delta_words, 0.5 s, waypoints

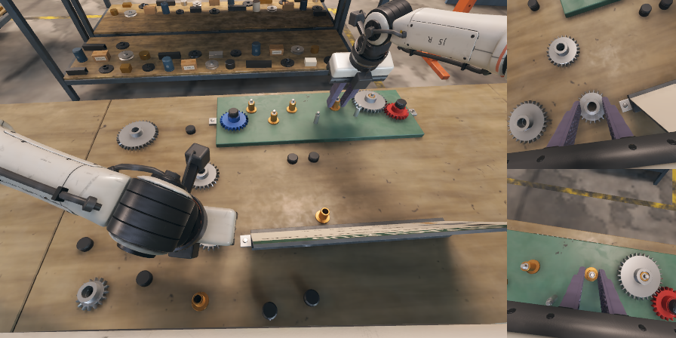R 233 444 557, -2 94 34, 100 0 7, 26. L -85 455 188, 3 94 34, 99 0 -11, 44. Base. Camera 1303, 0 81 59, 100 0 0

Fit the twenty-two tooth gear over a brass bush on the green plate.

R up 13 near 1 tipaway 0 open 3 L right 1 up 12 away 2 close 23 B500500500
